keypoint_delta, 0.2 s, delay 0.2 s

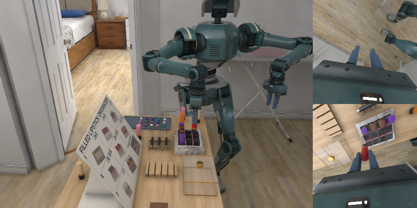R 159 559 978, 0 100 0, 18 0 98, 22. L 584 607 1207, 0 100 1, -36 -1 93, 33. Base. Camera 736, -1 44 90, 100 1 0

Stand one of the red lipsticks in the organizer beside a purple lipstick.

R485514516498501510502501490 L500500500 B500500500
